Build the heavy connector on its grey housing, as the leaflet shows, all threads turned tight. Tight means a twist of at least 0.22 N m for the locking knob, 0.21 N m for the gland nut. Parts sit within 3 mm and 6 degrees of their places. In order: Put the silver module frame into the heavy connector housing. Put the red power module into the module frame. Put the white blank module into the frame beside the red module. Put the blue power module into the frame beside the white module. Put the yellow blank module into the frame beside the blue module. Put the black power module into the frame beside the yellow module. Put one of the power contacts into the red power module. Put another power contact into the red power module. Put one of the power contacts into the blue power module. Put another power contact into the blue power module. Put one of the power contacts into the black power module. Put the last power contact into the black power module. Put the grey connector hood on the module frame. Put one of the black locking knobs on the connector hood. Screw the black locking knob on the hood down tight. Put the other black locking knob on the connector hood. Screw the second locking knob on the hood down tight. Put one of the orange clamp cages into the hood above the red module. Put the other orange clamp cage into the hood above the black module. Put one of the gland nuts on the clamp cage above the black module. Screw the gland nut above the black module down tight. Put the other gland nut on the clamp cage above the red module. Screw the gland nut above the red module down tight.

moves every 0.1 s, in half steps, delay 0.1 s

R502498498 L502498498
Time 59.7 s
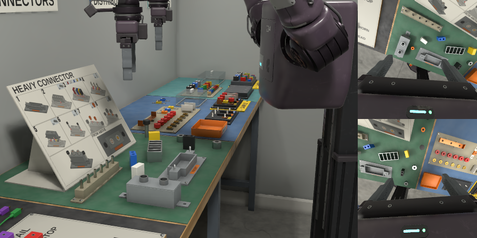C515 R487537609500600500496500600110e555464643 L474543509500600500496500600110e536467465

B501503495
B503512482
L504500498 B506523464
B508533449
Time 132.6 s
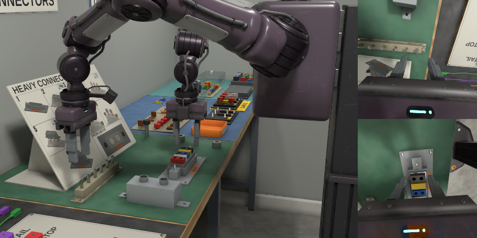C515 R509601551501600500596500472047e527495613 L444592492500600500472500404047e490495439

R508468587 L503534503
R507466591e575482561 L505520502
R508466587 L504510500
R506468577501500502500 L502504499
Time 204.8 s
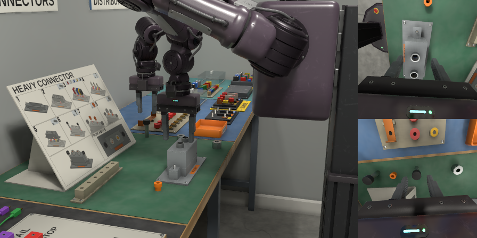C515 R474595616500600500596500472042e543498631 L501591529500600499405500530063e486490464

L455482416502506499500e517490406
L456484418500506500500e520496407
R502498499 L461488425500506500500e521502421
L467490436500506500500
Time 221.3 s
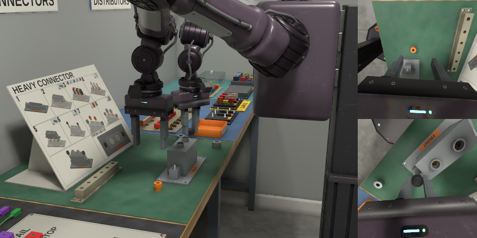C515 R512595557500600500408500461024e533494620 L486587502500600500407500537063e495490434

R502498499500608500500e498516505
R502498499500610500500
R502498499500610500500
R502498499500608500500e499500498
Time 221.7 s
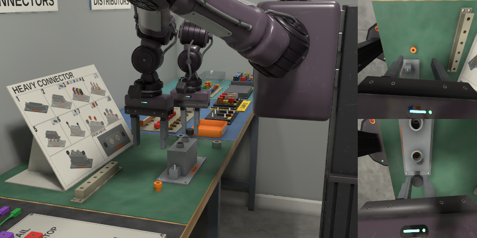C515 R512595557500600500405500532024e532497622 L486587502500600500407500537063e495490434

R502498499500608500500e500488494
R502498499500610500500
R502498499500602500510e499510503
R502498499500562500509
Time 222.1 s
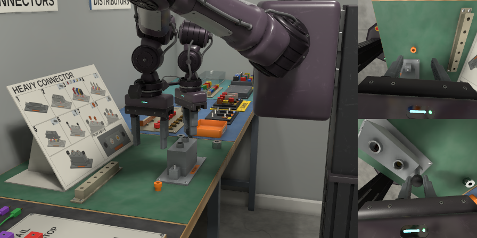C515 R512595557500600500460500592024e532498622 L486587502500600500407500537063e495490434

R502498499500522500500
hold
hold
hold
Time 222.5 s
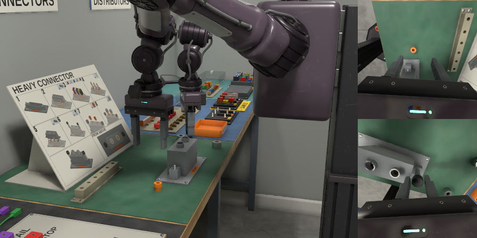C515 R512595557500600500487500599033e532499622 L486587502500600500407500537063e495490434

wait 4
R503500501
hold
hold
hold
R503498501500454500500
R503498501500408500500e502484495
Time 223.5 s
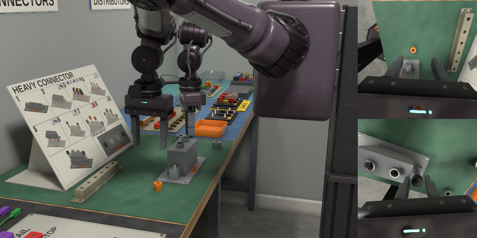C515 R512595557500600500482500598033e532498622 L486587502500600500407500537063e495490434

R504498500500392500500
R504498499501392502500
R502500499500392500500e501480491
R500500500500390500500
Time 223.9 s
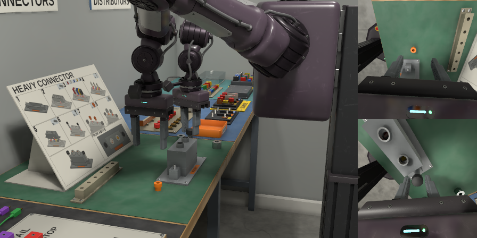C515 R512595557500600500422500563033e533496621 L486587502500600500407500537063e495490434

R500498500500390500500
R503498501500392500500e502486493
R503498501500392500500
R504500500500390500500e503480490
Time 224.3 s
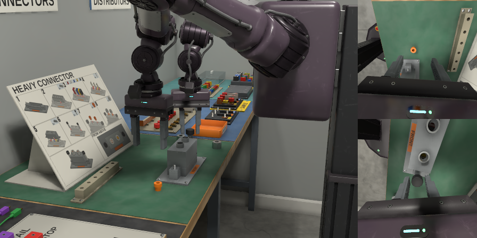C515 R512595557500600500401500485033e533491619 L486587502500600500407500537063e495490434

R502500499500390500500
R502498499500392500500e505480490
R502498499498392501500
R503500501500390500500e504480488
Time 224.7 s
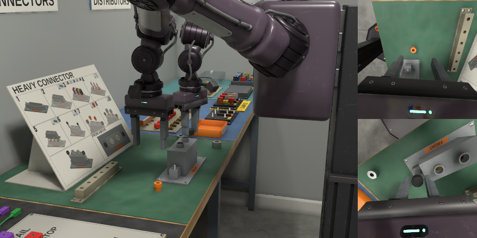C515 R512595557500600500445500417033e534487616 L486587502500600500407500537063e495490434

R503500501500390500500
R503498501500392500500
R503498501500392500500e503480486
R502498499500392500500
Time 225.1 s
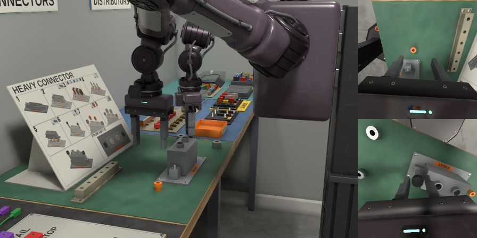C515 R512595557500600500525500403033e535483614 L486587502500600500407500537063e495490434

R502500499500392500500
R503500501500390500500e506480483
R503498501499390498500
R502498499500392500500
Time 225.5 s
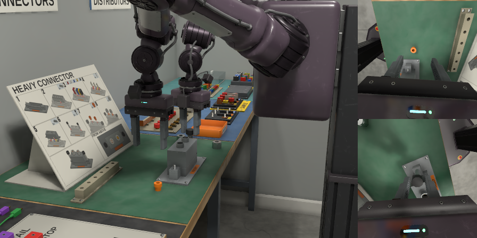C515 R512595557500600501588500453033e536478610 L486587502500600500407500537063e495490434

R502498499498392501500e505480479
R503498501500392500500
R503498501500392500500e497500499
R503500501500390500500
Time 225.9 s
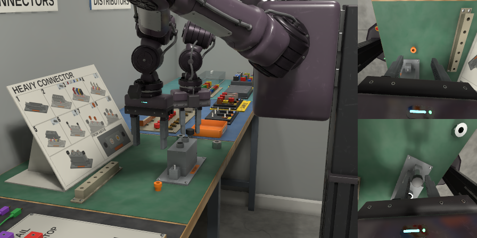C515 R512595557500600500594500533033e537473606 L486587502500600500407500537063e495490434

R503500501500390500500
R503500501500398500467
R502498499500438500500
R502498499500478500500
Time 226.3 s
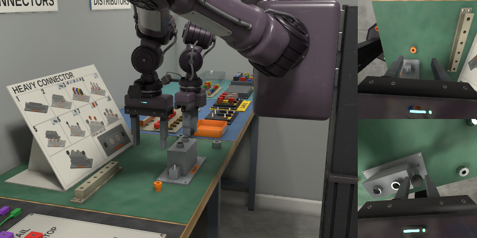C515 R512595557500600500540500591033e538472604 L486587502500600500407500537063e495490434

hold
hold
hold
hold
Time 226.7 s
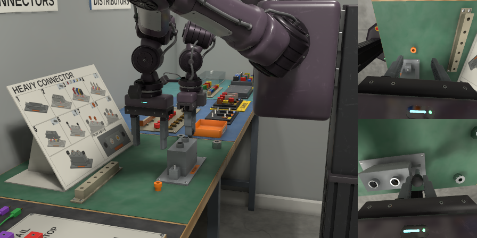C515 R512595557500600500531500595024e538472604 L486587502500600500407500537063e495490434

hold
R503500501500548500500
R503500501500594500500
R503500501500608500500e494520517
R503500501500608500500
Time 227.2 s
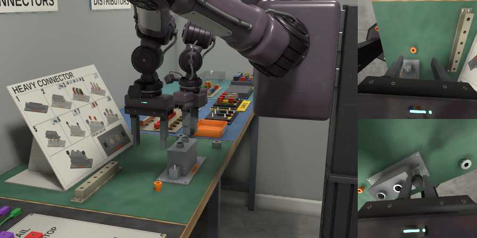C515 R512595557500600500570500572024e537474606 L486587502500600500407500537063e495490434

R503500501500608500500
R503500501500610500500
R503500501500610500500e493520515
R503500501500610500500
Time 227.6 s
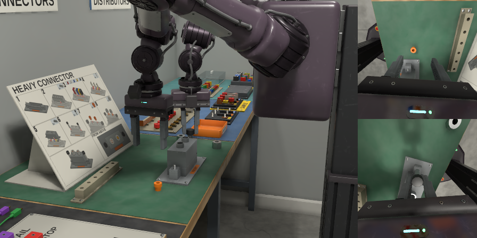C515 R512595557500600500600500497024e536479611 L486587502500600500407500537063e495490434

R503500501500610500500
R503500501500608500500e494520513
R503500501500608500500
R503500501500608500500
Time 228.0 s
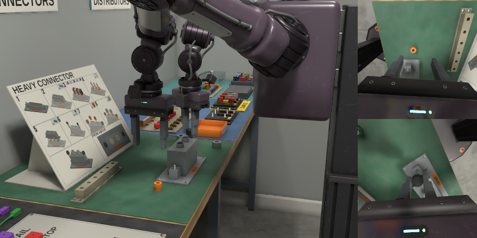C515 R512595557500600500557500418024e535484615 L486587502500600500407500537063e495490434

R503500501500610500500e495520510
R503500501500610500500
R504500500500610500500
R504500500500608500500e495520508
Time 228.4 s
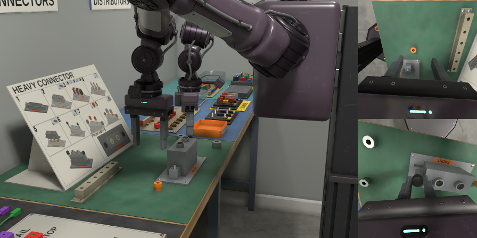C515 R512595557500600500477500403024e534489618 L486587502500600500407500537063e495490434

R504500500500608500500
R504500500500610500500
R504500500500610500500e496518506
R503500501500608500500
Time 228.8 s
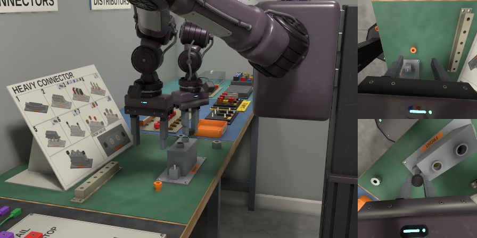C515 R512595557500600500418500443024e533492619 L486587502500600500407500537063e495490434

R503500501500608500500
R503500501500610500500e496518506
R503500501500610500500
R503500501500608500500
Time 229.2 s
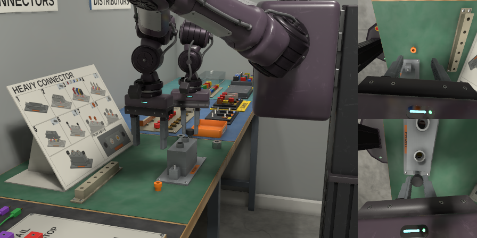C515 R512595557500600500402500522024e533495621 L486587502500600500407500537063e495490434

R503500501500610500500e497518503
R503500501500610500500
R503500501500608500500e498508501
R503500501500602500510e500490494
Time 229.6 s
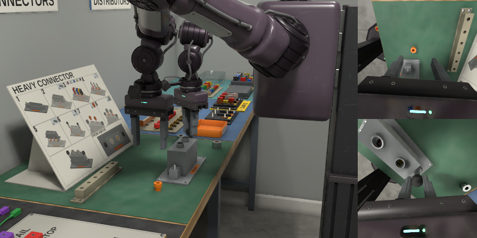C515 R512595557500600500451500587024e532499622 L486587502500600500407500537063e495490434

R503500501500564500509
hold
hold
R502500499500500500500
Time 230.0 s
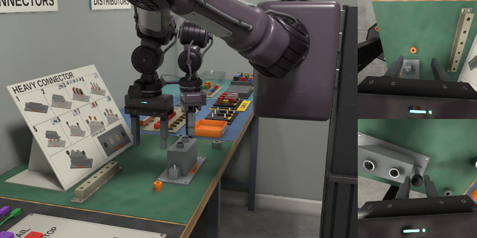C515 R512595557500600500487500599034e533498622 L486587502500600500407500537063e495490434

R502498499
hold
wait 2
R502500499500454500500e500488496
R502500499500408500500
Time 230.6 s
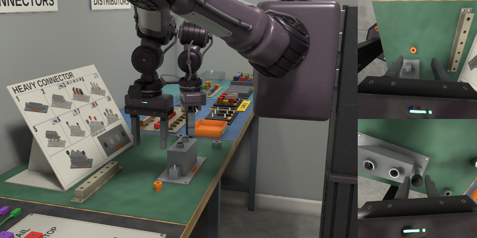C515 R512595557500600500482500598033e532497621 L486587502500600500407500537063e495490434

R503498501500392500500
R504498500500390500500e502482493
R502498499500390500500
R502500499500392500500
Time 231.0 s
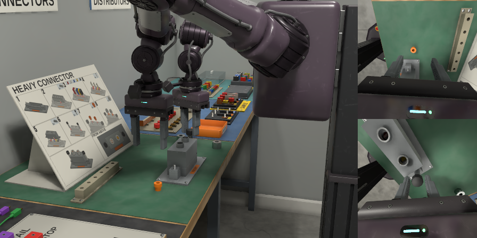C515 R512595557500600500422500563033e533494620 L486587502500600500407500537063e495490434

R503500501500392500500e503482490
R503498501500390500500
R502498499500390500500
R502498499500392500500e503480492
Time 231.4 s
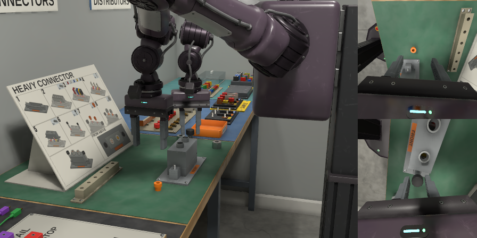C515 R512595557500600500401500484033e533490618 L486587502500600500407500537063e495490434

R503500501500392500500
R503500501500392500500e504478488
R503498501500392500500
R502498499498390501500
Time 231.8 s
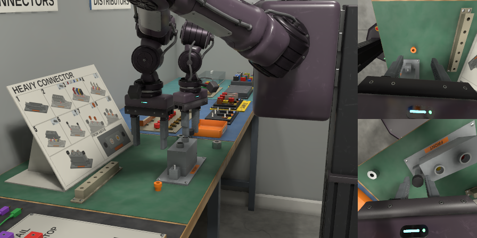C515 R512595557500600501445501417033e534486616 L486587502500600500407500537063e495490434

R502500499498390501500e505480485
R503500501500392500500
R503498501500392500500
R503498501500392500500
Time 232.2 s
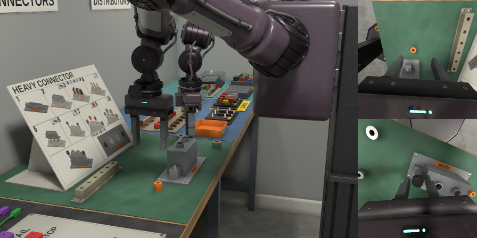C515 R512595557500600500534500406033e535481612 L486587502500600500407500537063e495490434

R502498499500390500500e504478481
R503500501500390500500
R502498499500392500500
R502498499500392500500e505480479
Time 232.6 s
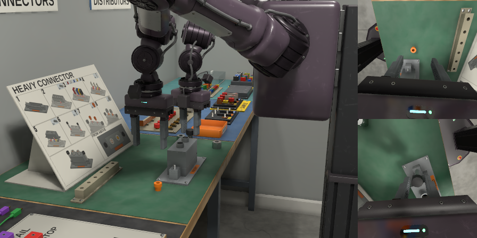C515 R512595557500600500588500453033e536477609 L486587502500600500407500537063e495490434

R503498501500392500500e502490489
R503500501500392500500e500500500
R502500499500390500500
R503498501500390500500e497504503
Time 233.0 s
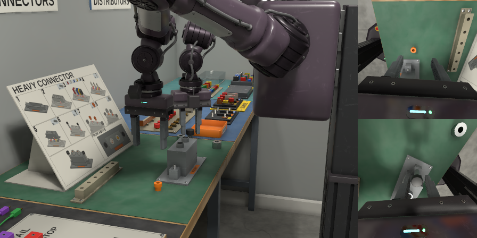C515 R512595557500600500590500543033e537474606 L486587502500600500407500537063e495490434

R503498501499392498500
R503500501499400498467
R502500499500436500500
hold
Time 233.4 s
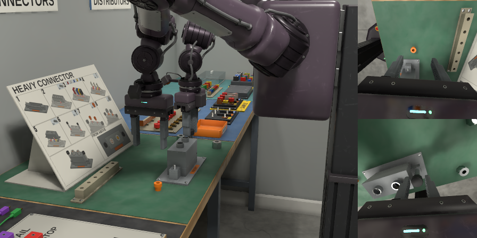C515 R512595557500600500541500591033e537473606 L486587502500600500407500537063e495490434

R503498501
hold
hold
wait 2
R501498502500546500500
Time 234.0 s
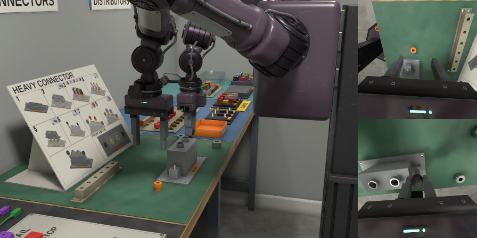C515 R512595557500600500532500595024e537473605 L486587502500600500407500537063e495490434

R501498502501592502500
R501498502501608502500
R501498502500608500500e496520517
R503498501500608500500
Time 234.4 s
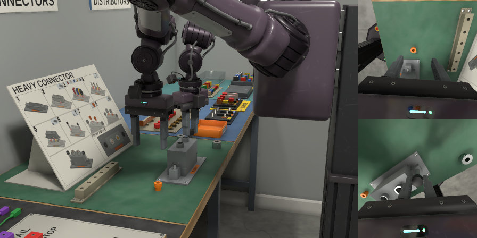C515 R512595557500600500577500564024e536477609 L486587502500600500407500537063e495490434

R503498501501608502500
R503498503501610502500e495520515
R503498503500610500500
R503498503500608500500
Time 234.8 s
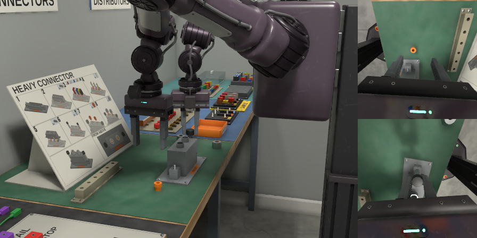C515 R512595557500600500597500476024e535482613 L486587502500600500407500537063e495490434

R503498503500608500500e496518512
R503498503500610500500
R505498502500610500500
R505498502500608500500
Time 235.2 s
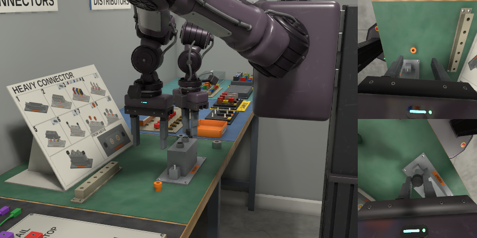C515 R512595557500600500556500417024e534485615 L486587502500600500407500537063e495490434

R504498500500608500500e497514508
R504498500500610500500
R504498500500610500500
R504498500500608500500
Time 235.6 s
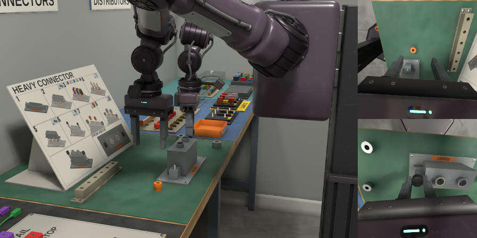C515 R512595557500600500477500403024e534490618 L486587502500600500407500537063e495490434

R504498500500608500500e496516506
R504498500500608500500
R504498500500610500500
R504498499500610500500e496518506
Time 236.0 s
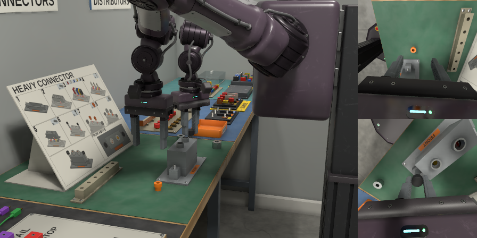C515 R512595557500600500413500451024e533494620 L486587502500600500407500537063e495490434

R504498499500610500500
R504498499500608500500
R502498499500608500500e498514505
R502498499500608500500e501492497
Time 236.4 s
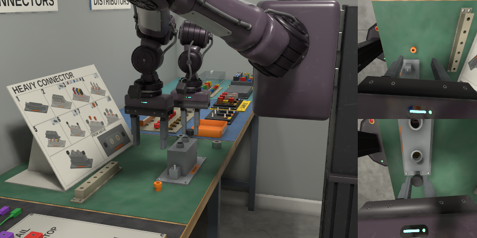C515 R512595557500600500409500542024e532499622 L486587502500600500407500537063e495490434

R502498499500610500500e500492496
R502498499500610500500
R502498499500602500510e498514505
R502498499500562500509
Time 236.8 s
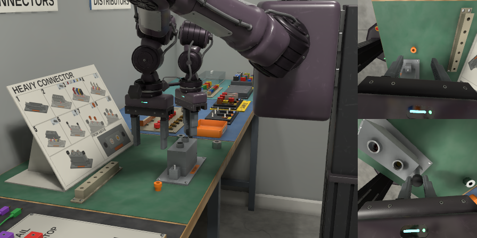C515 R512595557500600500460500592024e532499622 L486587502500600500407500537063e495490434

R503498501500522500500
hold
hold
hold
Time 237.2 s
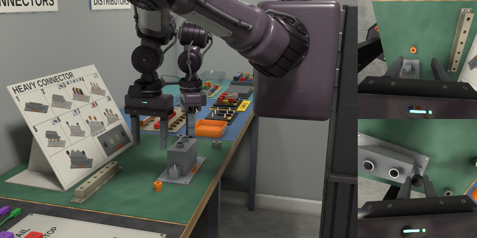C515 R512595557500600500488500599033e532499622 L486587502500600500407500537063e495490434

hold
hold
R502500499500456500500
R502500499500412500500e500486496
R502498499500398500500
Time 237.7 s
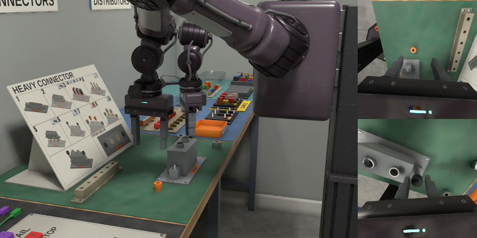C515 R512595557500600500474500597033e532499622 L486587502500600500407500537063e495490434

R502498499500398500500e502482493
R503500501500396500500
R503498501500396500500e503482492
R503498501500398500500
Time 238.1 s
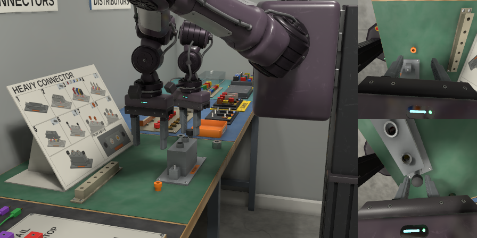C515 R512595557500600500413500550033e532495620 L486587502500600500407500537063e495490434

R502498499500398500500
R502498499500396500500e501482491
R502500499500396500500
R503500501500398500500e503482490
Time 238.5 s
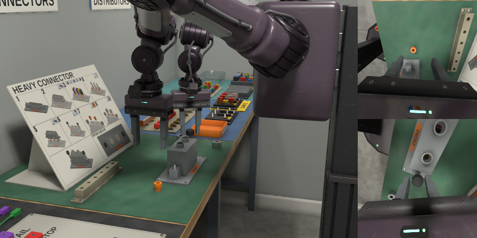C515 R512595557500600501407500464033e533490618 L486587502500600500407500537063e495490434

R503498501500398500500
R503498501500398500500e503484490
R502500499500404500467
R502500499500440500500
